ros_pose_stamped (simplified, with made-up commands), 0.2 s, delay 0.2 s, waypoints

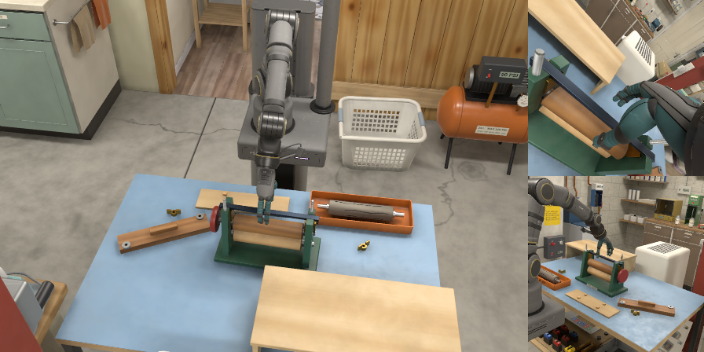R 545 57 1037, -2 1 -100, 100 -8 -2, 66, tips 13 0 105, 20 79 106, 6 79 105. Base. Camera 1471 199 2024, -72 -12 -68, -16 99 0
pose: {position: {x: 0.5450, y: 0.0573, z: 1.0365}, orientation: {x: -0.734, y: -0.679, z: 0.006, w: 0.011}}
gripper: {position: 0.0662}
thumb: {thumb_x: 0.0131, thumb_y: 0.0000, thumb_z: 0.1046}
index: {index_x: 0.0201, index_y: 0.0787, index_z: 0.1055}
middle: {middle_x: 0.0058, middle_y: 0.0788, middle_z: 0.1054}
base: {forward: 0.0000, left: 0.0000, turn_left: 0.000}

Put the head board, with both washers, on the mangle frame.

pose: {position: {x: 0.5394, y: -0.0347, z: 1.0865}, orientation: {x: -0.674, y: -0.738, z: 0.003, w: 0.007}}
gripper: {position: 0.0666}
thumb: {thumb_x: 0.0131, thumb_y: -0.0002, thumb_z: 0.1046}
index: {index_x: 0.0203, index_y: 0.0786, index_z: 0.1059}
middle: {middle_x: 0.0058, middle_y: 0.0790, middle_z: 0.1054}
base: {forward: 0.0004, left: 0.0001, turn_left: 0.000}
